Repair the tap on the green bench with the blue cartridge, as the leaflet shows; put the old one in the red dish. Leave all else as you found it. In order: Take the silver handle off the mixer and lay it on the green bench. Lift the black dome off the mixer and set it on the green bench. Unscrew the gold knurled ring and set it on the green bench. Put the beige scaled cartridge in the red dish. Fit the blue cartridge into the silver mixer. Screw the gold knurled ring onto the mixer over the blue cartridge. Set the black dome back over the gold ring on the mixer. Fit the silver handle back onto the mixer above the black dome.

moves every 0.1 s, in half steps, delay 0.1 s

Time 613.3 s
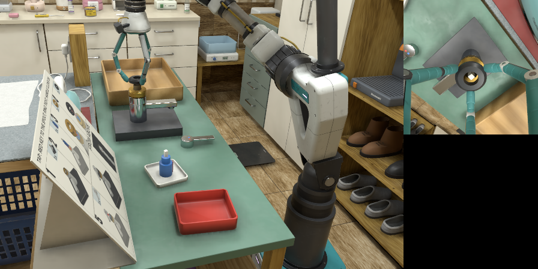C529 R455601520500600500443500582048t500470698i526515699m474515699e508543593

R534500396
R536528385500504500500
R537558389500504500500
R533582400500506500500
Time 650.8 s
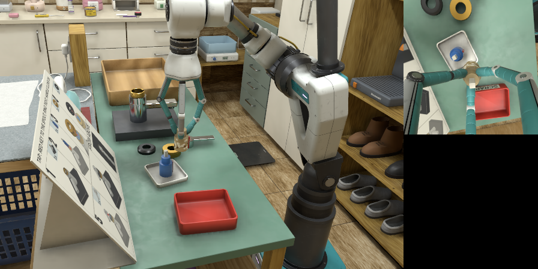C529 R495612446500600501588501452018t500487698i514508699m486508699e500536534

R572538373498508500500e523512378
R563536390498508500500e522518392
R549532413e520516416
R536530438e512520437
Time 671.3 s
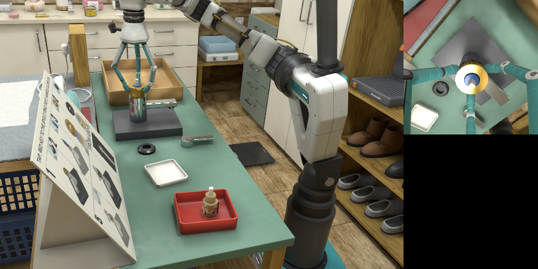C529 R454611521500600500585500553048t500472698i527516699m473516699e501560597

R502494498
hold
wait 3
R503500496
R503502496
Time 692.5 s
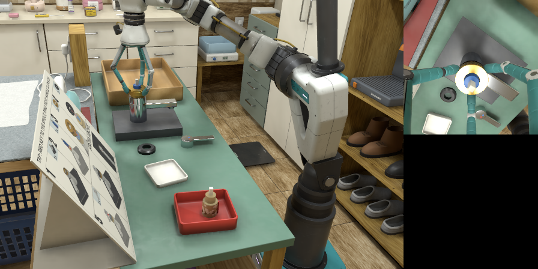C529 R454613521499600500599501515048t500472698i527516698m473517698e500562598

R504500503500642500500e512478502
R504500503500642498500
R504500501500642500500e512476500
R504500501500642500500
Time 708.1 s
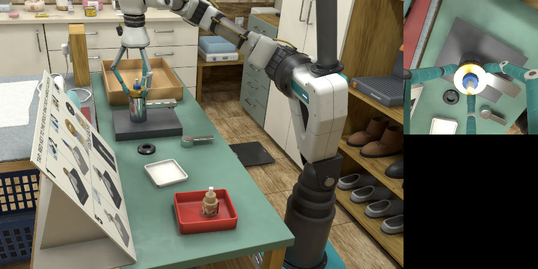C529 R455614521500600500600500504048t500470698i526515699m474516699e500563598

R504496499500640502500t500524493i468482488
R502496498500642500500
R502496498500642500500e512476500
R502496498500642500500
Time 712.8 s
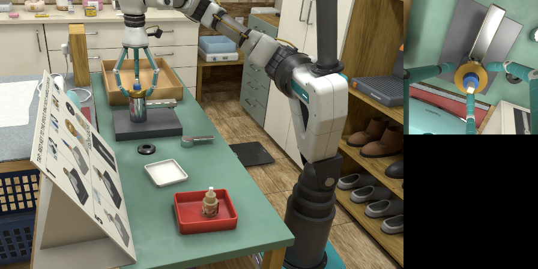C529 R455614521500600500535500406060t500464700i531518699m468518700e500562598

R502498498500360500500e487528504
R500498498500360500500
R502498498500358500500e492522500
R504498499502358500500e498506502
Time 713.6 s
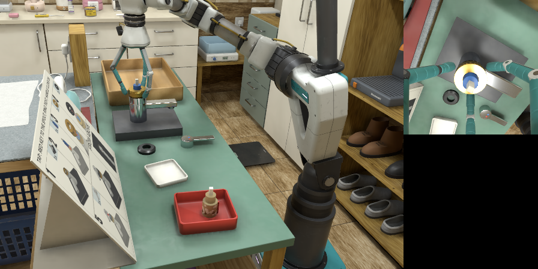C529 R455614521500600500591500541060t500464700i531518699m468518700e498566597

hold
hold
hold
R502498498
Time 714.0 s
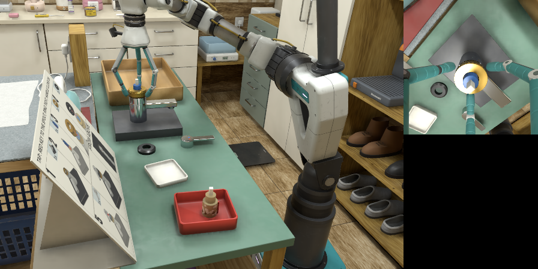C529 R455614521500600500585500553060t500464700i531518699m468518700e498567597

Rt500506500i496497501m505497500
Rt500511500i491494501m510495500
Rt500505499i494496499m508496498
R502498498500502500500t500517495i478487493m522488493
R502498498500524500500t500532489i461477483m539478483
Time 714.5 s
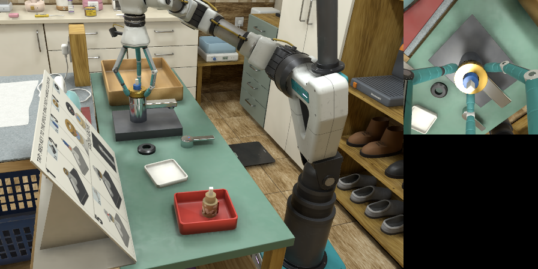C529 R455614521500600500585500553050t500469699i528516700m472516700e498567597

R502496498500566500500t500539485i452472476m548472476e505490505
R504496499500602500500m547472477
R504496499500624502500e511478504
R504496499500630502500i452473477
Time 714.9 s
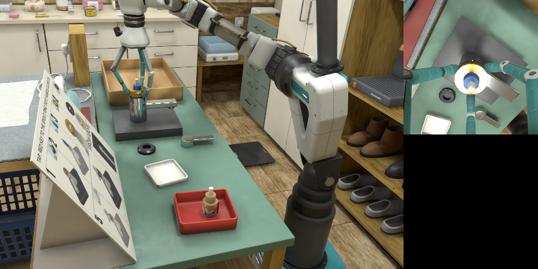C529 R455614521500600500599500516047t500471698i527515699m474515699e499565597

R504496499500634502500t500536487
R504496499500634500500e508480500
R505496497500634500500
R505496497500634500500e514476503
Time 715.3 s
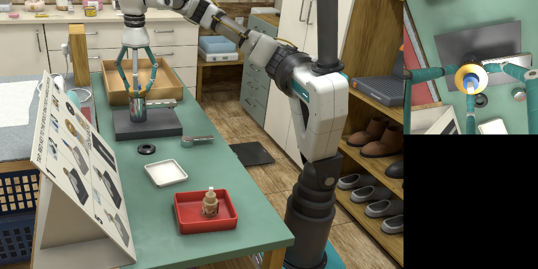C529 R455614521500600500581500442047t500471698i527515699m473515699e501561598

R505496497500634502500
R505496497500634502500
R503496496500634502500e510480500
R503496496500634500500
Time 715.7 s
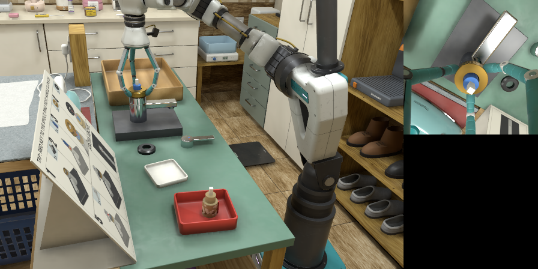C529 R455614521500600500516500401047t500471698i527515699m474515699e503557598

R503496496500634500500i452474477e513472496
R503496496500634500500
R503496496500634500500
R503496496500634500500e513476496
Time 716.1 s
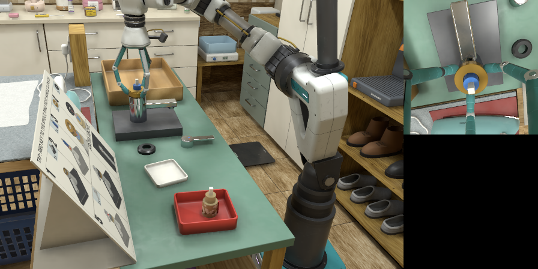C529 R455614521500600500442500419047t500471698i526515699m473515699e505552597

R503496496500634500500
R501496496500634500500e515472495
R501496496500634500500
R500496498500624500500
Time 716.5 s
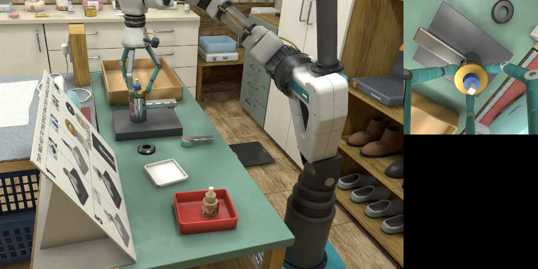C529 R455614521500600500401500484047t500471698i526515699m473515699e508547596

R500496498500602500500m549474477e511478494
R500496498500580500500
R502496498500562500500
R500496498500550500500
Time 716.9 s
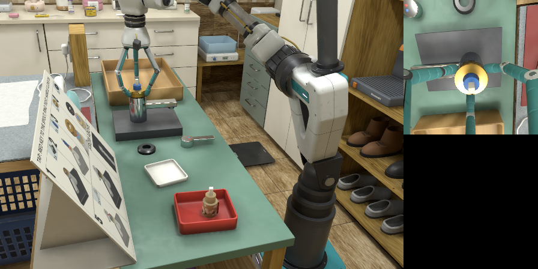C529 R455614521500600500409500542047t500471698i526515699m473515699e510544595

R500496498500540500500
R500496498500532500500
R500496498500528500500
R500496498500528500500i451475477m547472477
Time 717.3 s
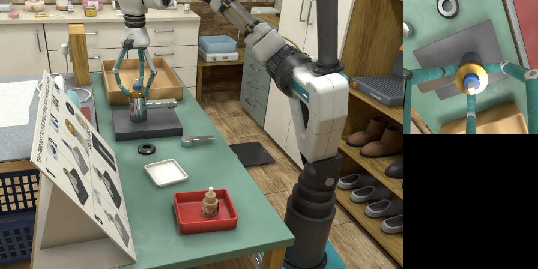C529 R455614521500600500421500562047t500471698i527515699m474516699e510542594

R500496498500528500500
R500496498500528500500e505492497
R502496498500526500500
R502496498500524500500
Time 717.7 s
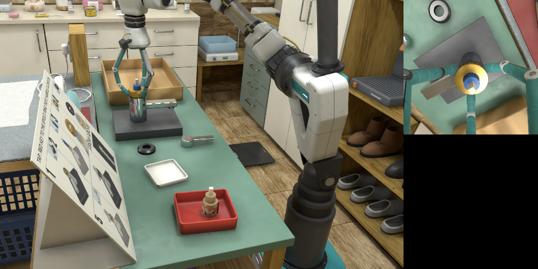C529 R455614521500600500432500574047t500471698i527515699m474516699e511541593

R500496498500518500500
R500496498500514500500i450477477m546470477e495510505
R500496498500512500500
R500496498500510500500e492518509
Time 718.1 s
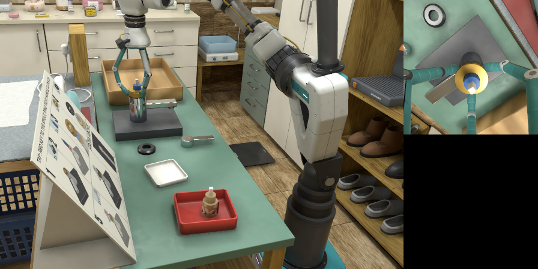C529 R455614521500600500440500580047t500471698i527514699m474516699e511541594

R500496498500510500500i449477476e492518509
R500496500500510500500
R502498498500498500500e500500500
Rt500536488i449478477m545469477e500498498
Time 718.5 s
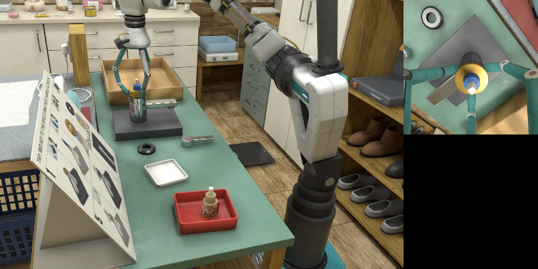C529 R455614521500600500444500583047t500471698i527514699m474516699e510542594

hold
hold
hold
Rt500523493i465484487m532479487
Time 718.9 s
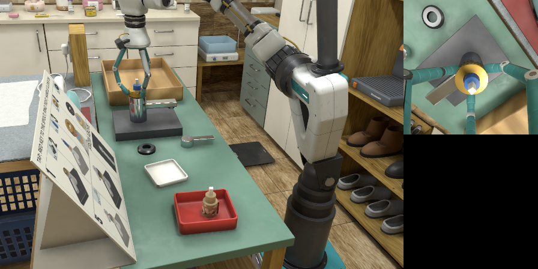C529 R455614521500600501441500581047t500471698i527515699m474516699e510542594

R502498498498504500500t500506499i491496498m508495498
Rt500499500i501500500m499500500
R502494498t500499500i501501500m499500500
R502476498t500499500i501501500m498500500
R502452498500500500500t500498500i501501500m498500500
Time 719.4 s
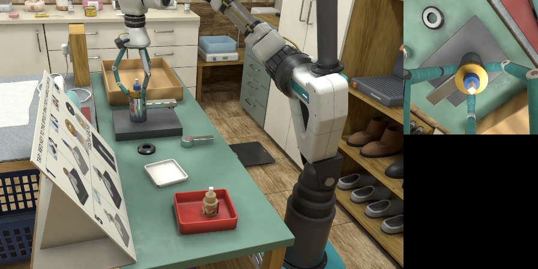C529 R455614521500600500442500582053t500469698i529516699m471517699e511542594

R503422496t500494500i504503500m495502500
R506408491t500493501
R513424462t500496501e505466464
R523456431502502500500
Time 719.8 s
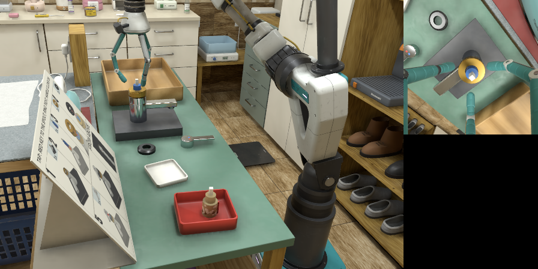C529 R456601519500600499442501582064t500462699i533519699m467519699e512537591

R533494400502504500500
R536524385502506500500t500499500
R535554387500508500500e472490432
R534576396500510500500e471498438
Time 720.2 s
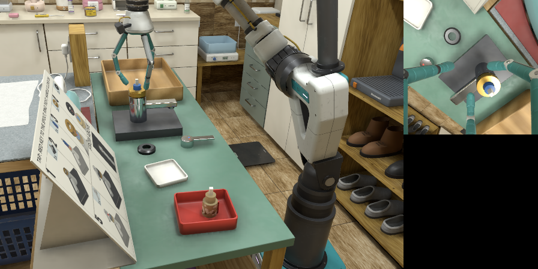C529 R461603501500600501445499583064t500461699i533519699m467519699e509533579

R530596414498508500500e469510449
R525610431498508500500e465522461
R517618452498508500500e465528471
R512616470e465532479
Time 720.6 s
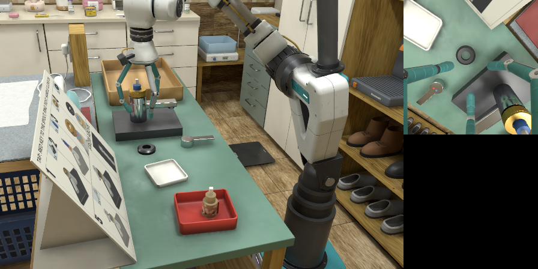C529 R465621489500600501449500586064t500461699i533519699m467519699e504535570

R509596483498504502500
R506572491
R503540496
R502518498500502500500
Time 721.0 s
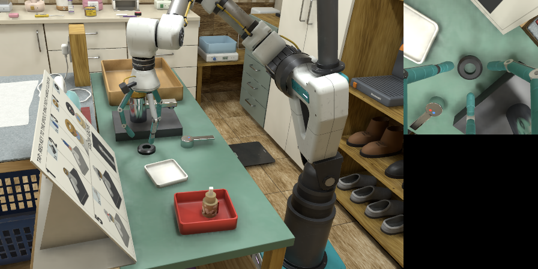C529 R465635487500600500451500587064t500461699i533519699m467519699e500538568

hold
hold
hold
R505516497
R505534495
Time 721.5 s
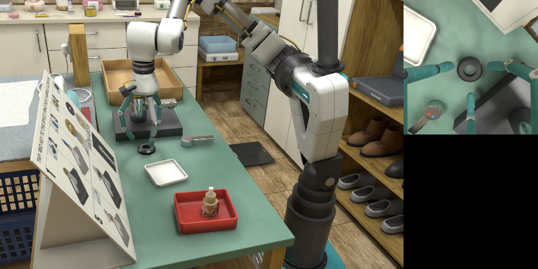C529 R465636487500600500451500587064t500461699i533519699m467519699e499539568

R505544497
R503542496
R502526498
hold
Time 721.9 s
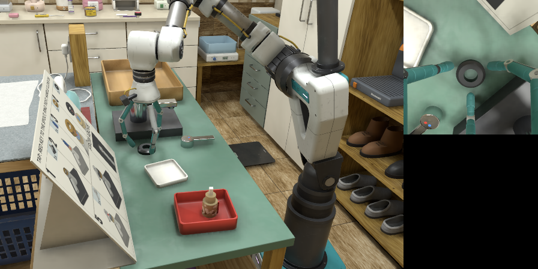C529 R466643486500600500451500587064t500461699i533519699m467519699e497542567

hold
hold
hold
Rt500505500i496497500m505498500
Rt500511500i491495500m509495500
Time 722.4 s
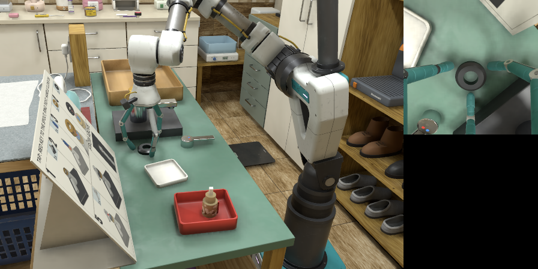C529 R466644486500600500451500587064t500461699i533519699m467519699e497542567

R502498498t500512500i490494500m510494500
Rt500502500i497498500m503498500
Rt500506498i490494497m510494497
R502500498t500513496i482490494m518489494
Rt500516496i479489494m521488494
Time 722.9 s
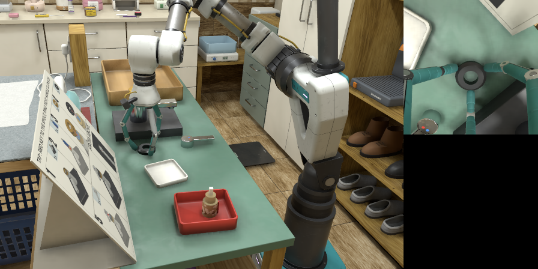C529 R466644486500600500451500587049t500469699i527515699m473515699e497542567

Rt500515496i480489494m520489494
R504488499
R504468499e509490506
R502436500500498500500e517480507
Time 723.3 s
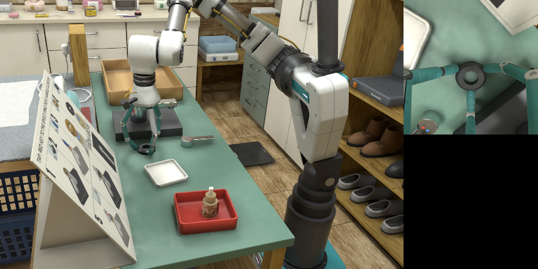C529 R466644486500600500451500587048t500471698i526515699m473515699e498541568

R499402504500496500500e526472515
R498378512500494500500e531468520
R496366522500492500500e534468525
R491366535500492500500
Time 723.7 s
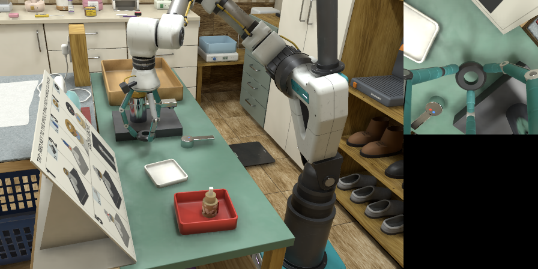C529 R465628488500600500449500586048t500471698i526515699m473515699e503535571

R487374548500490500500
R481386568502490500500
R476402587502490500500
R471422602502490500500e525508562
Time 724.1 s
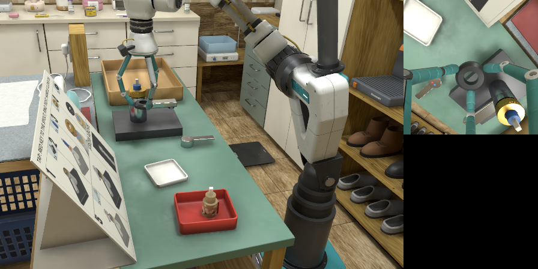C529 R462607497500600499444500583048t500471698i526515699m473515699e509533579

R467448614500492498500e524518570
R470476608502494498500e518524564
R476504587502496500500t500513497m521489494e510528555
R486526554502496500500
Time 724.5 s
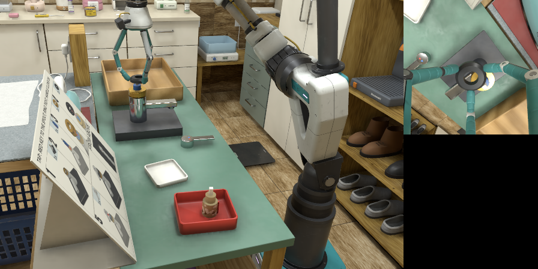C529 R457599515500600499441501580048t500471698i526515699m473515699e512536590

R493536525
R499534508
R502520500
hold
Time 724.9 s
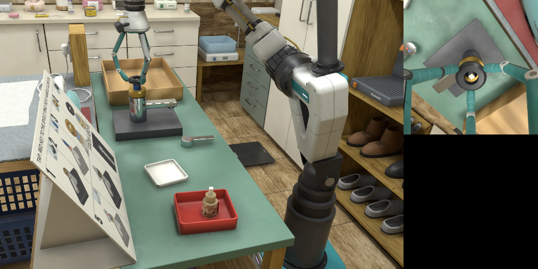C529 R455605521500600500439500580048t500470698i527515699m474516699e512539593

hold
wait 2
R503498496
R501500496
R501504496
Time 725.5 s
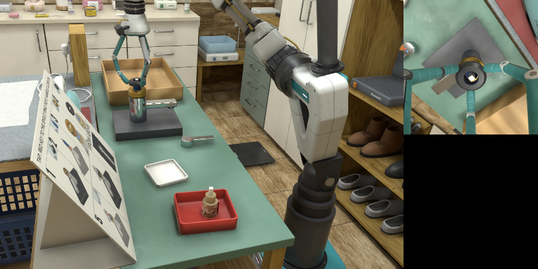C529 R455605521500600500440500580048t500470698i527515699m474516699e512539593

R502508498
R502510498
R504510499
R502510498
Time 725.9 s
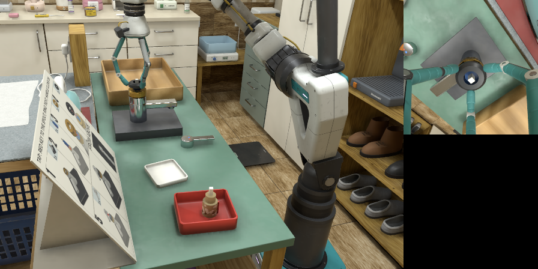C529 R455607521500600500440500580048t500470698i527515699m474516699e511540593

R502510498
R502510498
R502510498
hold
